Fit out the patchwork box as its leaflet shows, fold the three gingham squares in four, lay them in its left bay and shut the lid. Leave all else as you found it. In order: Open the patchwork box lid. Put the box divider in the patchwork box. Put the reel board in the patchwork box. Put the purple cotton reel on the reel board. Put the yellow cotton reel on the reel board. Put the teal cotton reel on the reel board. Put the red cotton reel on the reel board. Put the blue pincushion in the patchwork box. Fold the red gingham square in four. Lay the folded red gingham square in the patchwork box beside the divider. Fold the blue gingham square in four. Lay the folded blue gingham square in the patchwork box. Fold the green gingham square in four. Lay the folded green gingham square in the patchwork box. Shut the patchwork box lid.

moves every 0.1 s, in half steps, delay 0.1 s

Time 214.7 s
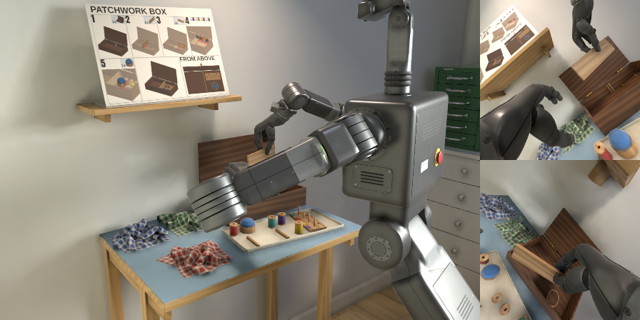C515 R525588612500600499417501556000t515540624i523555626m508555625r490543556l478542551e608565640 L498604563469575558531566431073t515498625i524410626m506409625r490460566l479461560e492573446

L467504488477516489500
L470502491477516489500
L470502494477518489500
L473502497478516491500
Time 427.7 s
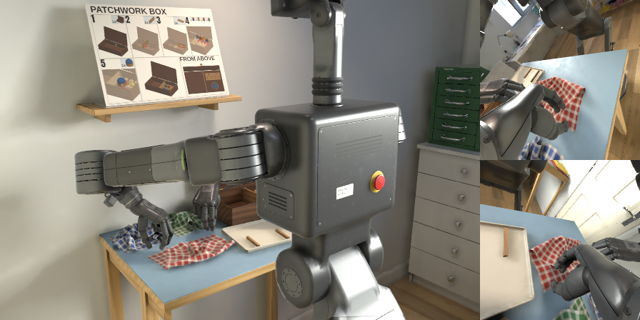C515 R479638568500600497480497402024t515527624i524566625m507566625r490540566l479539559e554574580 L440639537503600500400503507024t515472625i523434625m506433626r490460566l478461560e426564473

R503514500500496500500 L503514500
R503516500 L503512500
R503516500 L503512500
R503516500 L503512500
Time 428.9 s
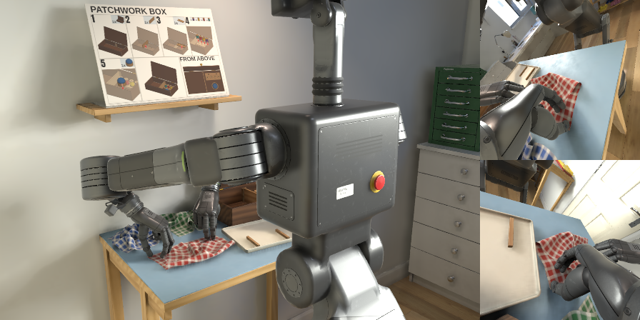C515 R479646569500600497484497401024t515527624i524566625m507567625r490540566l479539559e550578576 L440646537503600500400503508023t516472624i523434625m506433626r490460566l478461560e428568475

R503500497t500502500i500499500m500499500 L504502498t499499500m500501500
Rt500508498i500496499m500496499r500501499l500500499 L507502498t500493499i500502500m500504499r500500499l501500499
R503500497t501514496i499493498m499493497r500500497l501500497 Lt500499500i501500500m500501500r500499500l501500500
Rt501516495i499492498m499492497 Lt500494499i500503500m500503499r500500499l500500499
R503498497t501511497r500500497 L506502497t501489497i499506499m500506498r500500497l500500497
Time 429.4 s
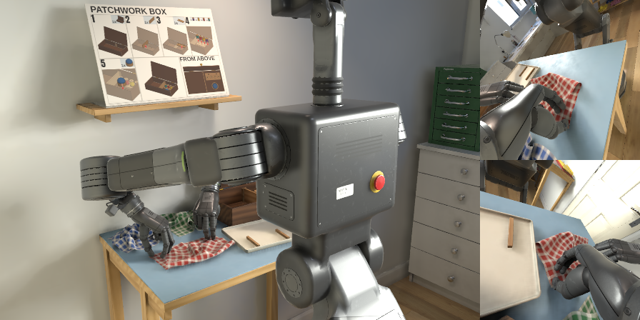C515 R479646568500600497484497401013t515534622i523562624m506563624r490540565l479539558e551578576 L440646537503600500400503508018t515469624i524435625m506436625r490460565l479461559e428568475

R501498496m500497500r500500497l501500498 Lt501485495i499508498m499508497
Rt499488505i501505502m501504503r500500503l500500503 L506500497t501487496i499507498m499507498r500500497l501499497
R503498497t499490504i501504502m501503503 Lr500500497l501499498
R503498494t499491504 L507498498m500503499l501499498
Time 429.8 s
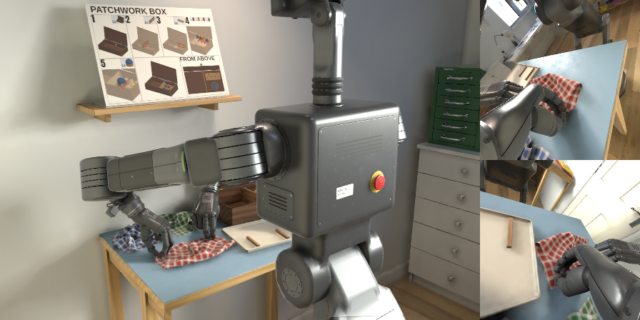C515 R479647568500600497484497401001t516543621i523558624m506558623r490540562l479539556e551579576 L440646537503600500400503508000t516457620i523442624m506443623r490460562l479461556e428569474

R501500493t499501502i500497501m500496501 L510498498t501495499i500504499r500500497l500500498
R503500491 L511498500m500504499l500500498e500494503
R503502491t499505500i500495500m500495500 L510498501t501494498i499505499r500499497l500500498
R503504494t500506500i500494500m500494500 Lm500504499l500499498
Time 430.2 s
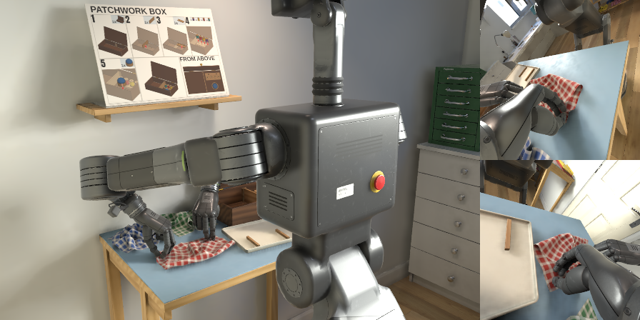C515 R479646566500600497484497401006t515537625i523559626m506557626r490540566l479539559e551579577 L442646537503600500400503508000t516457621i523442624m506444623r490460559l479460553e428568474

Rt500506500i500494500m500494500 L504498498t500493498i499505499m500504499
Rt500506500i500494500m500494500 Lr500499499l500499499
Rt500506500i500493499m500494500 Lt501492497i500505498m500504498l500499499
Rt501505499i500497499m500498499 Lt501491497i499506498m500505498r499499499
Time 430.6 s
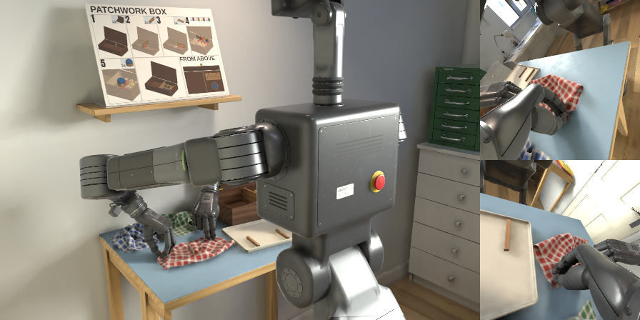C515 R479646566500600497484497401000t514542625i524552626m507551626r490540566l479539559e551579577 L442646537503600500400503508000t516457622i523443624m506445624r490459557l478459552e427568474

Rt501512496i498493497m499493497r500501499l500500499 Lr499499499
Rt502519493i497490496m499491495r500500497l500500497
Rt502522492i497489496m498489495 Lr500499499
Rr500500497 Lt501490496
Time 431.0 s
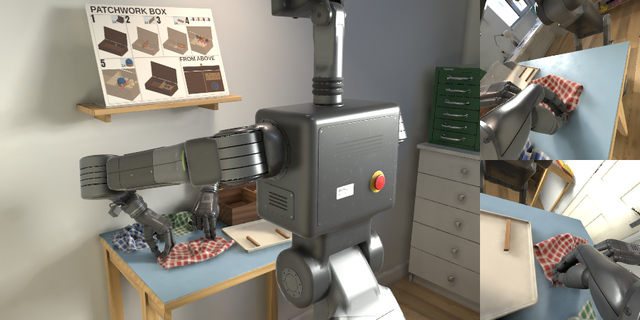C515 R479646566500600497484497401000t515544625i524550625m507549626r490540564l479539558e551579577 L442646537503600500400503508000t516457622i523443624m506446623r490458556l478458551e427568474

R504502498m499490495r500500497l501501497
R501498499 L501494501
R501492499r500500497 L503490500
R503486500r500500497l500500498 L503484500
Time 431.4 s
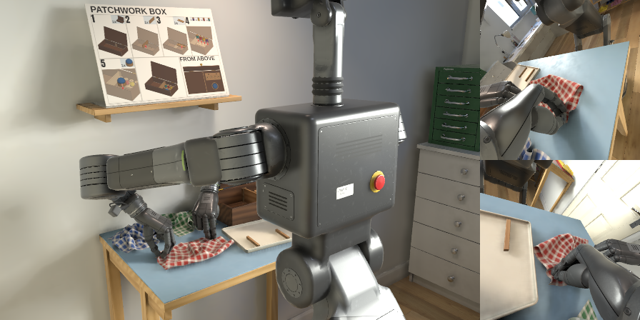C515 R479646566500600497484497401000t516547625i525549625m506546625r490540561l479540554e551579576 L442646537503600500400503508000t516457622i523443624m506446623r490457556l478458551e427568474

R504480498i495489496l500500498e503486508 L503480500
R504478498r500501498l500500498 L503478500
R504480501l500501498 L503480500
R503480500t498496500i498500500m500505501r499502500l500501500 L503480500
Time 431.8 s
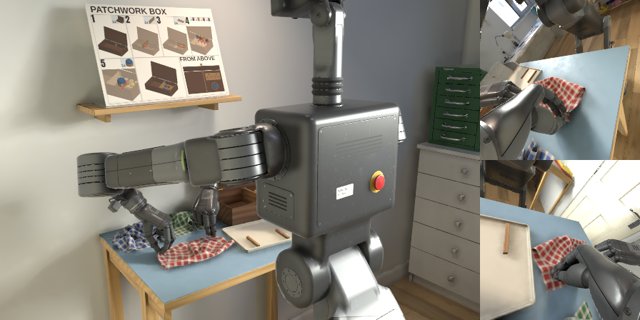C515 R479643566500600497484497401000t517547625i525550626m506546625r491540558l479540552e552577578 L442643537503600500400503508000t516457622i523443624m506446623r490457556l478458551e427566473

R501482499r499501503l500500503 L503482500
R501484499r500500505l500499505 L501484499
R503490500i499498499m500503501r500499506l500499505 L501488499
R503494500t499498500l501499504
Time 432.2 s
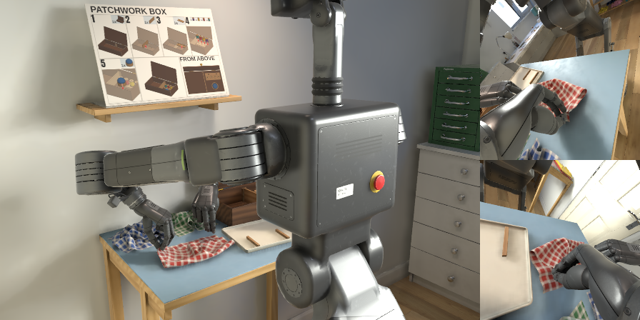C515 R479640566500600497484497401000t516545624i524552626m506548624r490541561l478540555e552575579 L442639537503600500400503508000t516457622i523443624m506446623r490457556l478458551e426565472

Rt500499499i500498499m500503501r500499503
Rr500500501
Rt500500499m499503501
Rt500501499i499497499m499502501r500500498l500500499
Rt500499499i499499499m499504501
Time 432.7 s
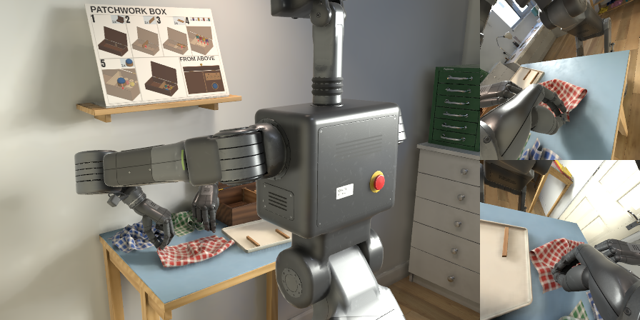C515 R479639566500600497484497401000t516545623i525552626m506548624r490540565l479539558e552575579 L442639537503600500400503508000t516457622i523443624m506446623r490457556l478458551e426564472

Rt500490501i501507501m499512502r499500500
Rt500481501i501515501m499515502r500500502l500500502
Rt500480501i500515500m500517501l500500502
Ri499512499m501513500r500500502
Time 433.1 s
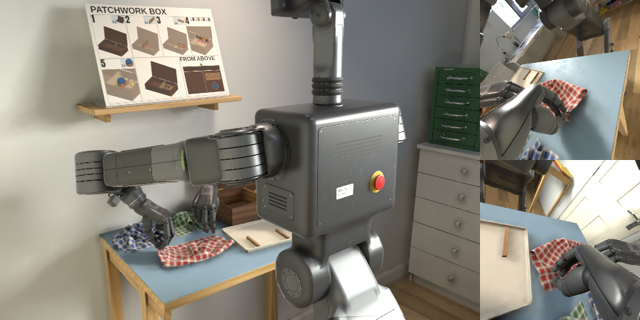C515 R479639566500600497484497401013t516533624i525561627m504560626r490540565l479539559e552575579 L442639537503600500400503508000t516457622i523443624m506446623r490457556l478458551e426564472

Ri499506499r500500501
Rm501503500
Rt500500501
R503498500
R503500500t499501501i499499500m501499500
R501504501500502500500t499501500
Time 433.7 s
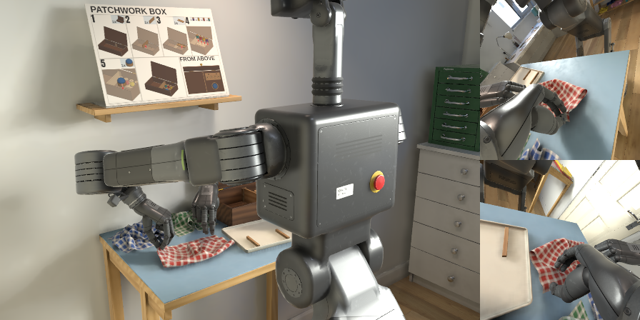C515 R479639566500600497484497401031t516524624i524570625m505570626r490540566l478539559e552575579 L442639537503600500400503508000t516457622i523443624m506446623r490457556l478458551e426564472

R503506503499506501500
R503508503499506501500
R503510503499506501500
R503510500500508500500
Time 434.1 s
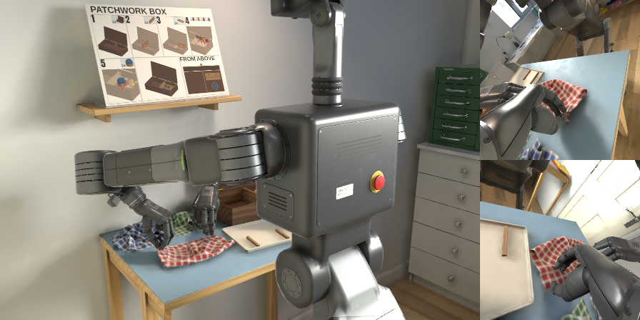C515 R479641567499600496481496402029t515525624i523569625m506569626r490540566l478539559e553576579 L442639537503600500400503508000t516457622i523443624m506446623r490457556l478458551e426564472

R503510500500508500500
R503510500500506500500
R501510501
R503510500
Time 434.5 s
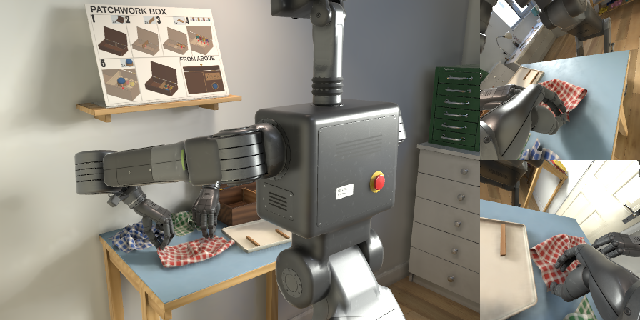C515 R479644567499600496476496403029t515525624i523569625m506569626r490540566l478539559e554578579 L442639537503600500400503508000t516457622i523443624m506446623r490457556l478458551e426564472

R503510500
R503508500
R503506500
hold
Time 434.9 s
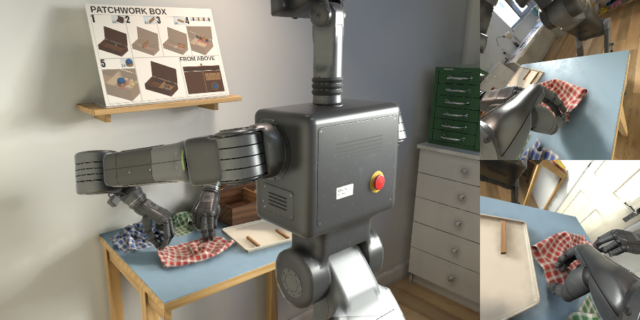C515 R479646567499600496476496403029t515525624i523569625m506569626r490540566l478539559e553579578 L442639537503600500400503508000t516457622i523443624m506446623r490457556l478458551e426564472

L503498500
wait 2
R503502497i500499500m500499500
Rt500506499i500496499m500496499r500500499l501500499
Rt501513497i500493498m500493497r500500497l501500497
R503502497t501517496i499492498m500492497
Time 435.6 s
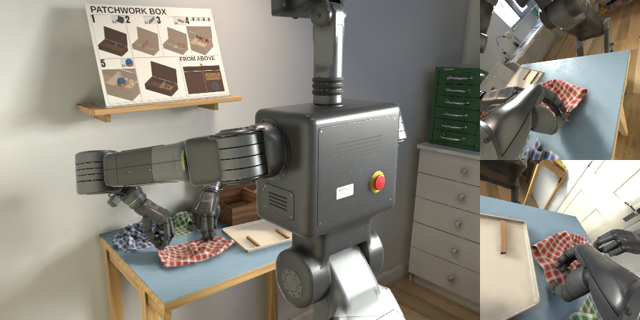C515 R479646567499600496476496403029t515525624i523568625m506568626r490540566l478539559e553579578 L442639537503600500400503508000t516457622i523443624m506446623r490457556l478458551e426564472

Ri499494499m500493498r500500497l501500497
R503498497t501508498i499496499r500500497l501500497
Ri500497500m500497500
Rt499489504i501504502m500504503r500500504l500500504
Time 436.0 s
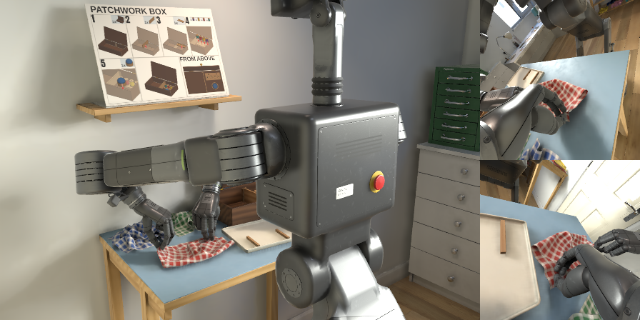C515 R478647567499600496476496403002t516542620i522559623m506559622r490540562l479539556e553579578 L442639537503600500400503508000t516457622i523443624m506446623r490457556l478458551e426564472

R501498499t499491504m500503502
Rt499490504m500504502r500500502l500500502
Rt499493502r500500501l500500501
R503500500t499496501i500498500m500499500
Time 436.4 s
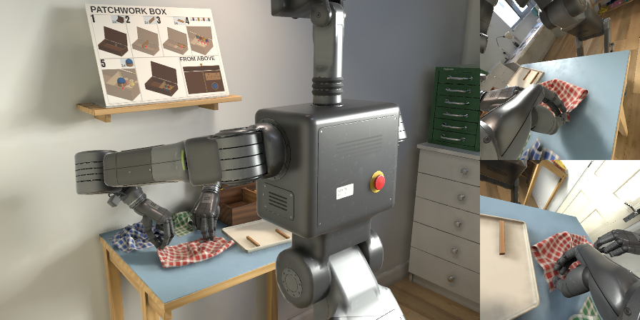C515 R478646566499600496476496403011t516536623i523563625m506562625r490540565l479539559e553579578 L442639537503600500400503508000t516457622i523443624m506446623r490457556l478458551e426564472

R504502498t500503499
Rt500510497i500495498m500495498r500501498l500501498
Rt501515495i499494497m500493497r500500497l501500497
R501500499i499495498l501500497
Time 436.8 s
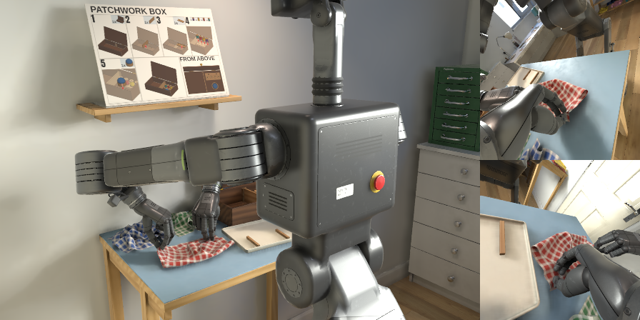C515 R479647566499600496476496403004t516540622i523559624m506559624r490540564l479539558e553579578 L442639537503600500400503508000t516457622i523443624m506446623r490457556l478458551e426564472

R501498496r500500497l501500498
R501496496i500498500r500500497l500500498
R503498497t500504499i500497500l500500498
R503498497t499492505i501501502m500500503r500500505l500500504
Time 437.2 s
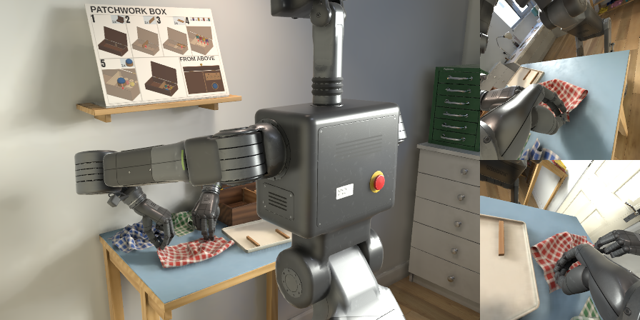C515 R478647566499600496476496403000t516547620i523557623m506555622r490540561l479539555e553579578 L442639537503600500400503508000t516457622i523443624m506446623r490457556l478458551e426564472

Rt499493505i501500502l500500505
R501498499t499496503i501499501m500499502
Rt500500502i500497501m500496501
Rt500502501i500495500m500495500
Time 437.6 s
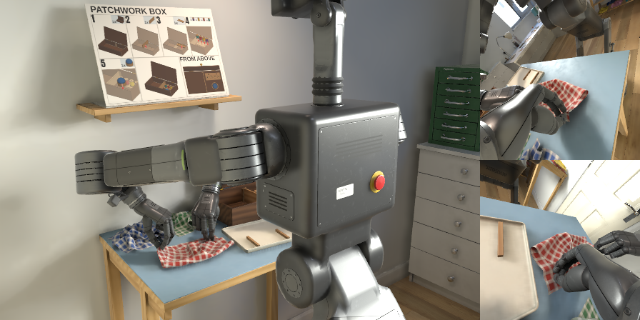C515 R478646565499600496476496403000t515543624i524556625m506555625r490540566l479539559e553579578 L442639537503600500400503508000t516457622i523443624m506446623r490457556l478458551e426564472

Rt499503501i500495500m500495500
Rt499503500i500493499m500494500
Ri499493498
Rt500508497i498495498m499496498
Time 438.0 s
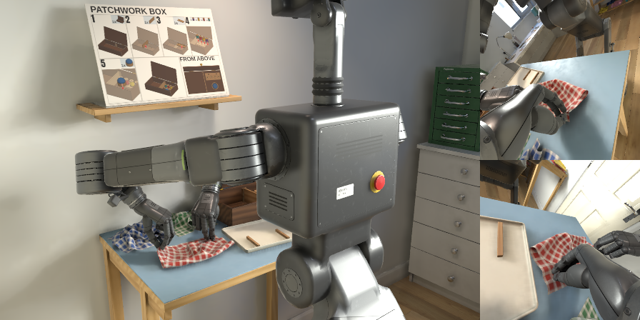C515 R478646565499600496476496403000t516544625i525552626m507550626r490540566l479539559e553579578 L442639537503600500400503508000t516457622i523443624m506446623r490457556l478458551e426564473

Rt501515495i497493497m499494496r500500497l500500498
Rt501522491i497490496m499492494
Rt501521492m499492495l501500497
Rr500500497
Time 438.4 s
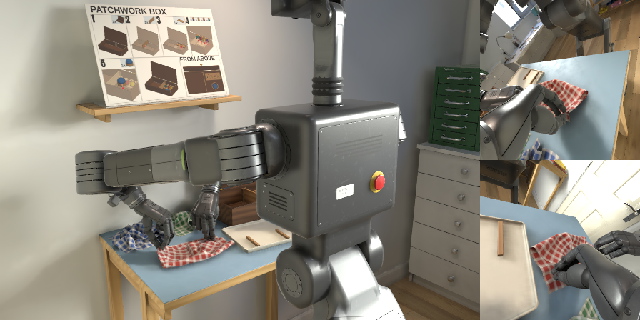C515 R478646565499600496476496403000t516546625i525552626m507548625r491540564l479539558e553579578 L442639537503600500400503508000t516457622i523443624m506446623r490457556l478458551e426564473

Ri496490496l501501497
Rr500500497
Rr499500497l500500498
Rt501514494i497493497m500495497r499500499
R504500498t500499498i499502499m501506499r500500502l501500502
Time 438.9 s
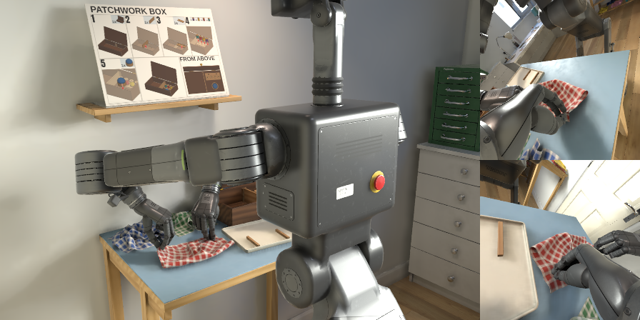C515 R478646565499600496476496403000t516547624i525551626m505548625r490540560l479540554e553579578 L442639537503600500400503508000t516457622i523443624m506446623r490457556l478458551e426564472

R504496498t499484501i499514500m501518501r500500504l500500502
R503490500t499476501i499516500m500516501l500500505
R501484499t499478501i500516500m500516501
R503480500i499508500r500500502l500499502
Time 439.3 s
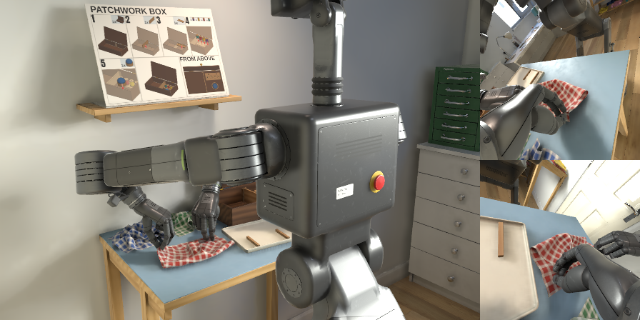C515 R478646565499600496476496403012t515535625i524562626m506562625r490540563l479540557e554579578 L442639537503600500400503508000t516457622i523443624m506446623r490457556l478458551e426564472

R503482500499502501500t500496499r500500502l500500501e503486508
R503486500499506501500e506488508
R503492500500512500500
R501494501500522500500
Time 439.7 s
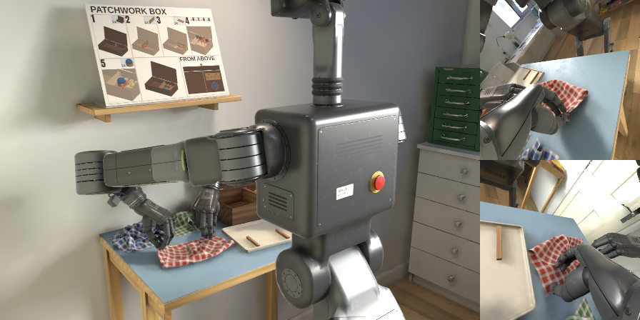C515 R478643565499600495474495404032t515523624i523570626m506570625r490540565l479539559e555577580 L442639537503600500400503508000t516457622i523443624m506446623r490457556l478458551e426564472

R500496503500530500500r500500501
R500496503500532500500
R500498503500532500500
R497498503501532501500
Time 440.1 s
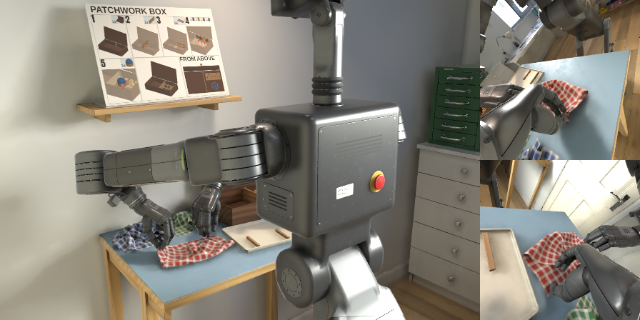C515 R478642566498600496456496410032t515523624i523570626m506570625r490540566l479539559e560577582 L442639537503600500400503508000t516457622i523443624m506446623r490457556l478458551e426564472

R496496504501532501500
R497496506500532500500
R497496506500532500500e517490511
R499498504500532500500
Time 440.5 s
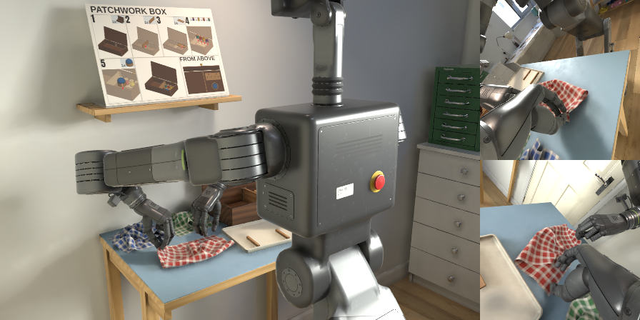C515 R477642567498600497439496421032t515523624i523570626m506570625r490540566l479539559e566577585 L442639537503600500400503508000t516457622i523443624m506446623r490457556l478458551e426564472

R497498503500532500500
R499498501500532500500
R500498500501526501500
R501502499501516501500
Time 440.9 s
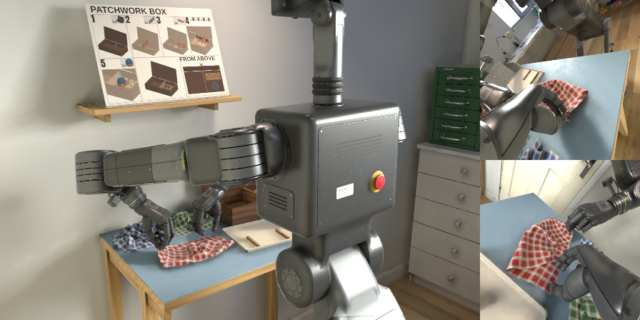C515 R476642568497600498420497440032t515523624i523570626m506570625r490540566l479539559e569575587 L442639537503600500400503508000t516457622i523443624m506446623r490457556l478458551e426564472

R503508500500508500500
R501512499
R501514499
R501512499
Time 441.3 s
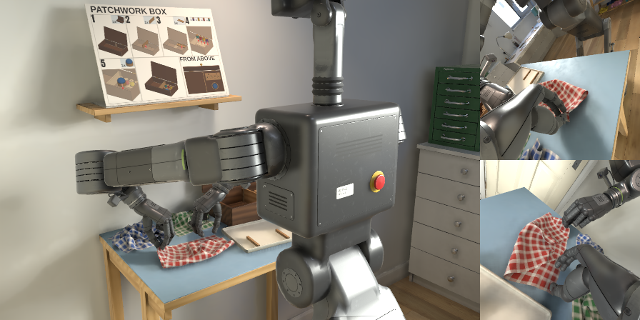C515 R476643568497600498415497447032t515523624i523570626m506570625r490540566l479539559e570575587 L442639537503600500400503508000t516457622i523443624m506446623r490457556l478458551e426564472

R501510499
R503506497
hold
R503500500
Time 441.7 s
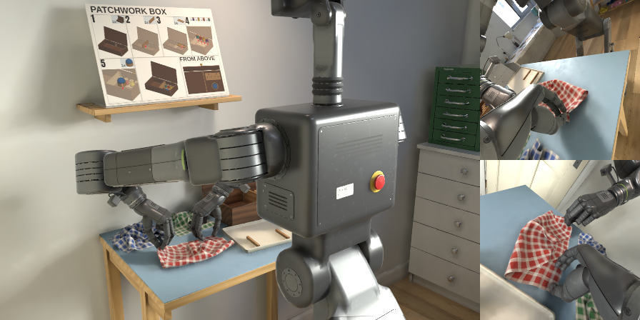C515 R475646568497600498415496447032t515523624i523570626m506570625r490540566l479539559e570576587 L442639537503600500400503508000t516457622i523443624m506446623r490457556l478458551e426564472

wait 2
R503500500t500502500i500498500m500498500
Rt500504499i500497499m500498499r500500499
Rt500502500i500498500m500498500r500501500
Rt500505499i500497499m500498499r500500499
Rt500500501i500499500m500499500r500500501
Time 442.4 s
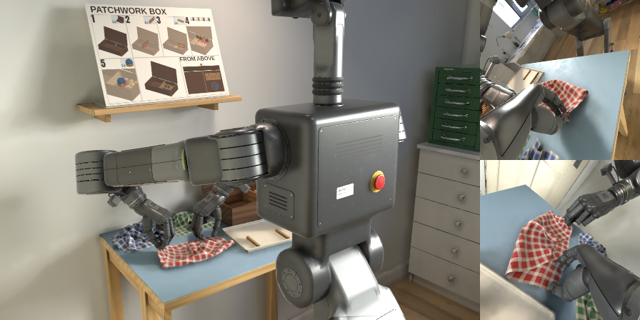C515 R476646568497600498415497447028t515525624i523568625m506569625r490540566l479539559e570576586 L442639537503600500400503508000t516457622i523443624m506446623r490457556l478458551e426564472

Rt500501500i500499500r499500500
Rt501506499i500497500m500497500r500500498l500500499
Rt500501500i501500500m500500501r500501500l500499500
Rt500507499i500497499m500497499r500500499l500500499
Rt499497501i500501500m500500501r500500501l501500501
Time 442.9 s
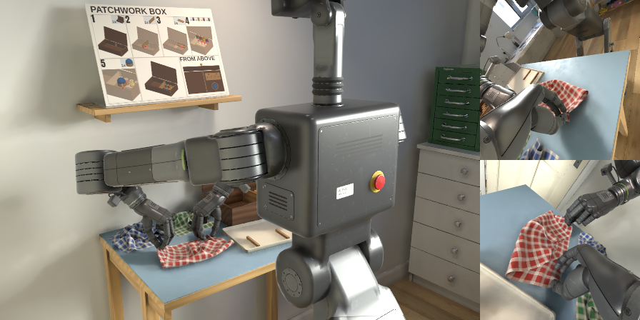C515 R476646568497600498415497447021t515530624i524566625m506566625r490540565l478539559e570576586 L442639537503600500400503508000t516457622i523443624m506446623r490457556l478458551e426564472

Rt500499501i500499500m500498500
Rt500501500m500499500
Rt500499501m500499500
Rt500503499m500498499l500500499
Rt501509497i499496499m500495498r500500497l500500498
Rt501515495i499493498m500492497l500500497
Rt501513496r500500497
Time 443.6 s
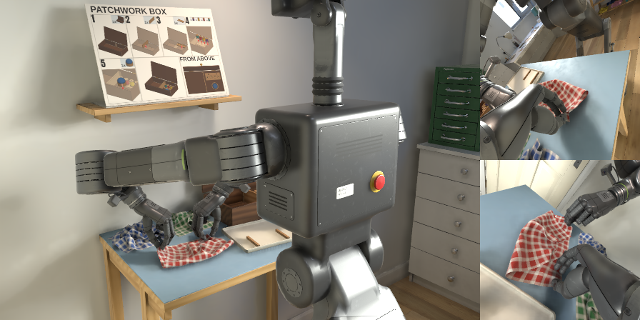C515 R476646568497600498415497447015t515534623i524564625m506563624r490540565l479539559e570576586 L442639537503600500400503508000t516457622i523443624m506446623r490457556l478458551e426564472

Rr500500497l501500497
Rt499488504i501506502m500505503r500500503l500500503
Rt499493503i500502501m500502502r500500503l500500502
Rt500500501i500499500m500498500r500501499l500501500
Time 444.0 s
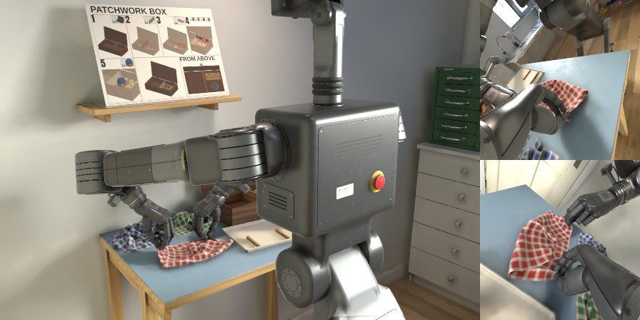C515 R476646568497600498415497447000t516545620i523558623m506557622r490540562l479539556e570577586 L442639537503600500400503508000t516457622i523443624m506446623r490457556l478458551e426564472

Rt500494502i500500501m500502501r500500501l500500501
hold
Rr500500502
Rt499495501r500500501
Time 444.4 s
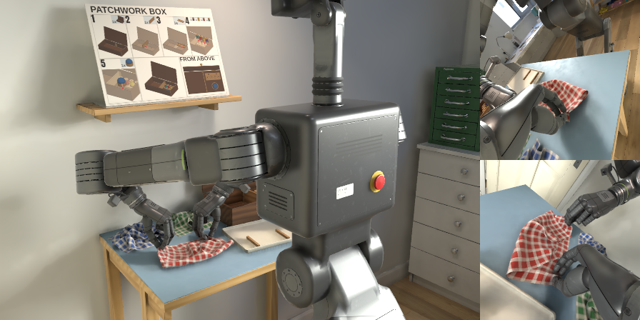C515 R475646568497600498415496447011t516535624i523561625m506561625r490540565l479539559e570577586 L442639537503600500400503508000t516457622i523443624m506446623r490457556l478458551e426564472

hold
Rt500504500i500495500m500495500
hold
Rt500505500i500494500m500495500
Rt500504500i500494500m500495500
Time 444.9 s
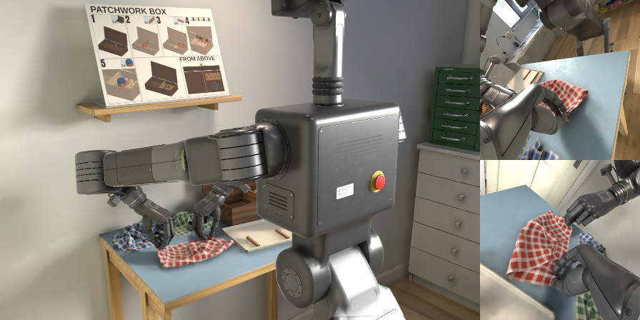C515 R476646568497600498415497447009t515535624i524559626m506558625r490540566l479539559e570576587 L442639537503600500400503508000t516457622i523443624m506446623r490457556l478458551e426564472

Rt500504500i500494500m500495500
Rt500504500i500494500m500495500
Rt500504500i500493499m500494500
Rt500505500m500494500
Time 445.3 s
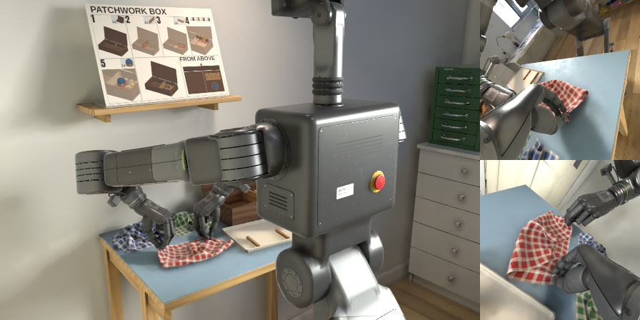C515 R476646568497600498415497447000t515539625i524553626m506553626r490540566l479539559e570576587 L442639537503600500400503508000t516457622i523443624m506446623r490457556l478458551e426564472

Rt500507499m500494499
R503502500t500509497i499496498m500495497
Rt501516494i498493497m499492495r500500498l500500498
Rt502523491i497491496m498489493r500500497l501500497
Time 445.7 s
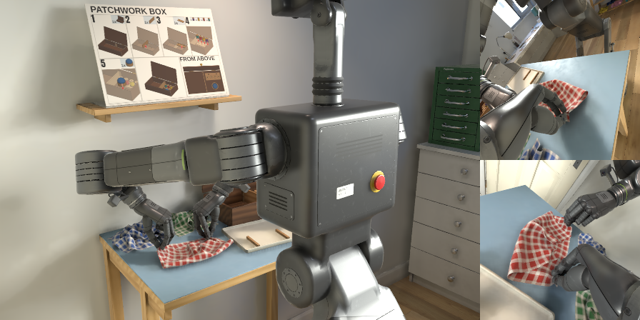C515 R475646568497600498415496447000t515538626i524548625m507551627r490540566l479539559e570576587 L442639537503600500400503508000t516457622i523443624m506446623r490457556l478458551e426564473

hold
Rt503522492m499490495r500500497l501501497
Rr500500497
Rl500500498
